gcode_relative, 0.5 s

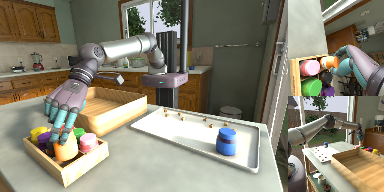R 863 185 115, 34 -25 -91, 71 70 7, 37, tips 15 21 124, 23 74 125, 6 74 125, -10 43 56, -22 41 51. Base. Camera 1013 546 298, -78 -56 -27, -57 82 -5

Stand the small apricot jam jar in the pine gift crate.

G91 G1 X0.3 Y-0.1 Z-32.2 A0.0 B0.0 C0.0 S22.3
